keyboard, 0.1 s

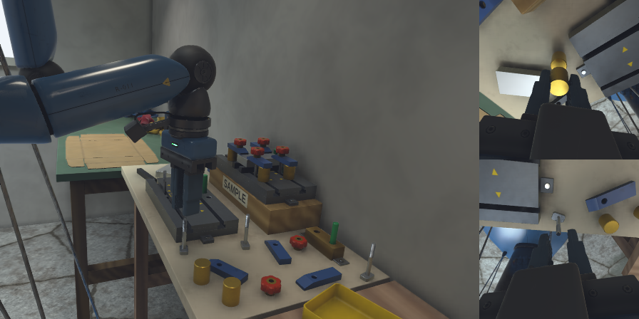R -74 240 550, 0 100 0, 67 0 -75, 24. L -142 254 906, -1 100 1, -33 1 -95, 25. Base. Camera 1046, 2 27 96, 100 -8 0

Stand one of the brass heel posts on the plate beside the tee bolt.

L> a6 s24 x24
